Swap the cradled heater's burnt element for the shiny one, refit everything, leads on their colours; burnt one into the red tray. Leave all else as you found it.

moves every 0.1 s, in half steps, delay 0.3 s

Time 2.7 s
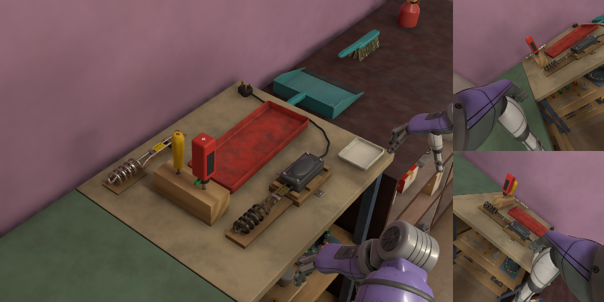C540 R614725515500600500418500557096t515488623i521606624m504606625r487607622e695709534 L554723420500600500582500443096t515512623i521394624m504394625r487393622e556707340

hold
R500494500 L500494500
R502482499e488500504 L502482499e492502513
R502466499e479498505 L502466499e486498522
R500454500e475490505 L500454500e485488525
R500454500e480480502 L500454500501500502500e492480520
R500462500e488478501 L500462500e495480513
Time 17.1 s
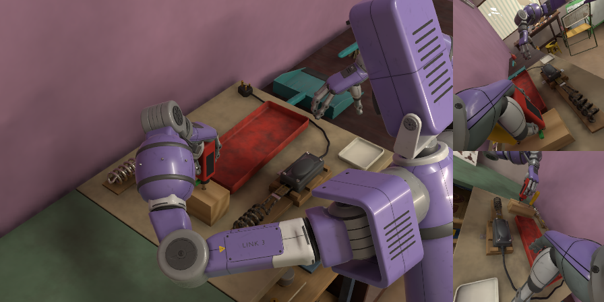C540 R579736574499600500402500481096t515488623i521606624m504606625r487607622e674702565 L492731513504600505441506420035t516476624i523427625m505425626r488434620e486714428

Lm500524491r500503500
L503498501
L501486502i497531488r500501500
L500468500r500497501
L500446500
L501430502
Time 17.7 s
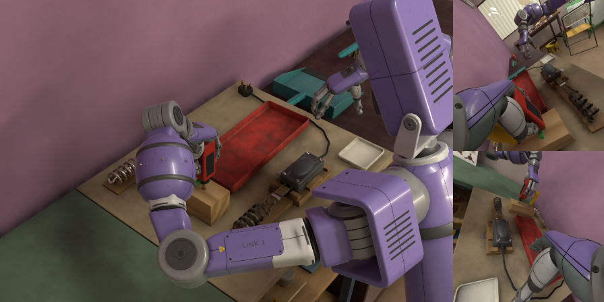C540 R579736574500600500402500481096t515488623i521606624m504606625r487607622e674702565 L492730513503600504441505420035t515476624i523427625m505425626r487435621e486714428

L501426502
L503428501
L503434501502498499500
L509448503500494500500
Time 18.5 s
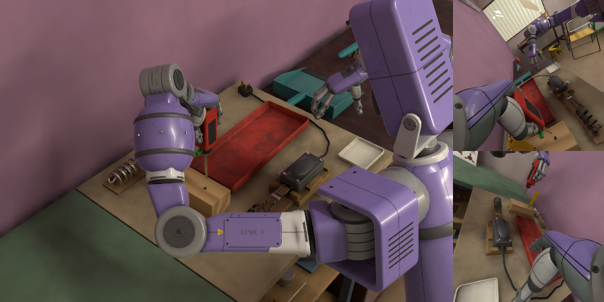C540 R579736574500600500402500481096t515488623i521606624m504606625r487607622e674702565 L493707514504600505443506418035t516476624i519426625m504425626r487434621e485705436

L561498521500464500500
L562500520500464500500
L561500521500464500500
L562498523502462499500
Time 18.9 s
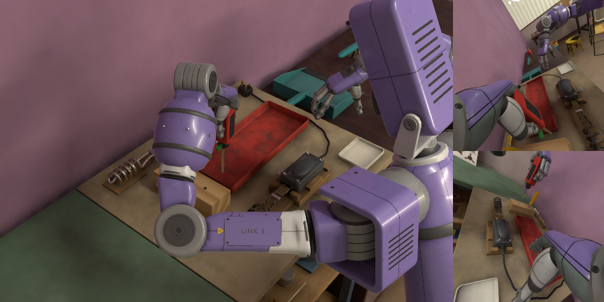C540 R579736574500600500402500481096t515488623i521606624m504606625r487607622e674702565 L505706518503600505465506407035t516476624i519426625m504425626r487434621e485704435

L561496521502462499500
L562498520500464500500
L562500520500464500500
L561498521500464500500t506445466r501498500
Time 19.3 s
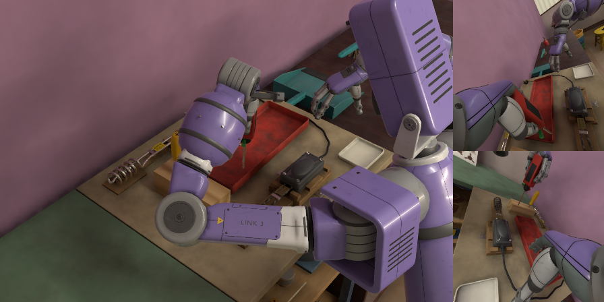C540 R579736574500600500402500481096t515488623i521606624m504606625r487607622e674702565 L518707523501600506491506401035t516476624i519426625m504425626r487434621e485702441

L559498522499464498500
L561498521499464498500r501499500e527452571
L558500521500466500500m500525490r501503500e528444561
L550506516501470502500r501504499e528444551
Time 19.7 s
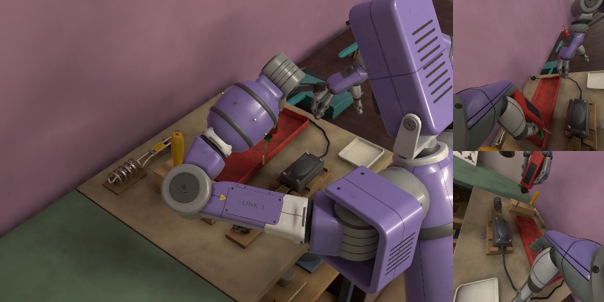C540 R579736574500600500402500481096t515488623i521606624m504606625r487607622e674702565 L531707528499600506518506402035t515476624i519426625m504425626r487434621e487697454

L531524510500480500500r501502500e518466526
L512536504r501497501e502492503
L503528501
hold
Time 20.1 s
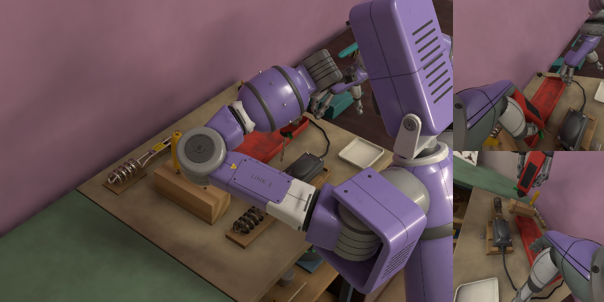C540 R580736574499600500402500481096t515488623i521606624m504606625r487607622e674702565 L543708532497600505541506409035t515476624i519426625m503425625r487435621e493687468

hold
hold
hold
hold
L500504500499498496500
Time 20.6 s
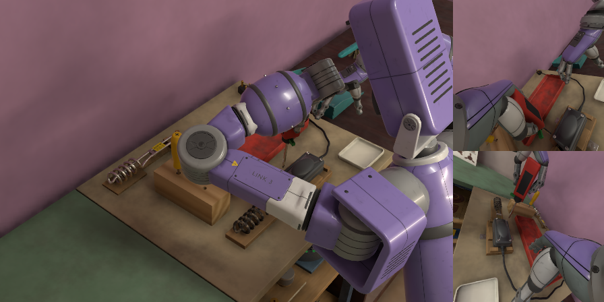C540 R580736574499600500402500481096t515488623i521606624m504606625r487607622e674702565 L543713532498600505542505410035t515476624i519426625m502425625r486434621e493686469

L500510500498498494500t505445466
L500520500
L500528500
L500526500m502525490r502501500
L502524499
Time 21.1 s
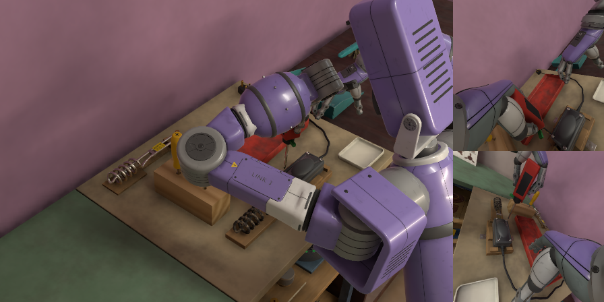C540 R579736574499600500402500481096t515488623i521606624m504606625r487607622e674702565 L544714532500600504543504410035t514476624i519426625m502425626r486434621e493687468

L500520500i501531489r502503499
L497516499t512444466i501532488m502523492r502505499
L497514499r502506499
L500512500
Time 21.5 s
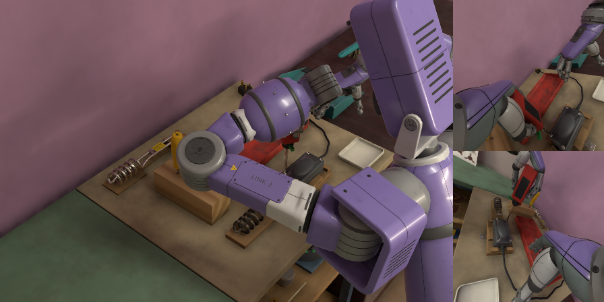C540 R580736573499600500402499481096t515488623i521606624m504606625r487607622e674702565 L544717532500600505543504410035t511476624i519427625m503425625r486433621e492690468

L500512500r501502500
L500512500r501499500
L500510500
hold
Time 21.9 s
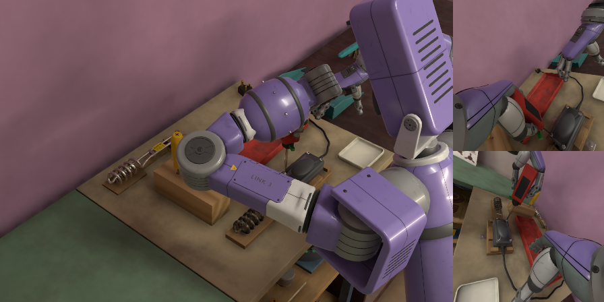C540 R580736574499600500402500481096t515488623i521606624m504606625r487607622e674702565 L543717532500600504543504410035t513477624i519427625m504425625r487434621e492689468

Lt509444466r501505499
hold
hold
Lr501500500
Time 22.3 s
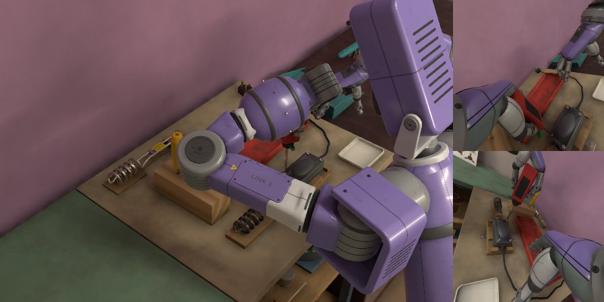C540 R580736574499600500402500481096t515488623i521606624m504606625r487607622e674702565 L544717532500600504543504410035t513476624i519427625m504425625r487433621e492689468

hold
hold
L500510500t508444466r502504499
hold
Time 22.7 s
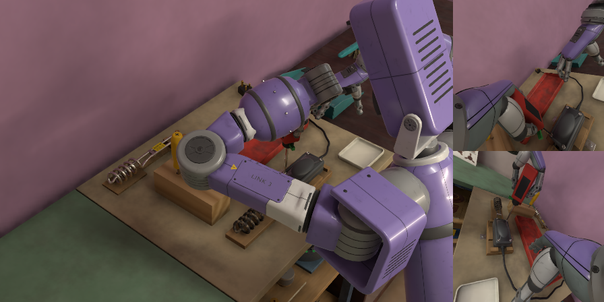C540 R580736574499600500402500481096t515488623i521606624m504606625r487607622e674702565 L544717532500600504543504410035t513476624i519427625m504425625r486434621e492689468

hold
hold
hold
hold
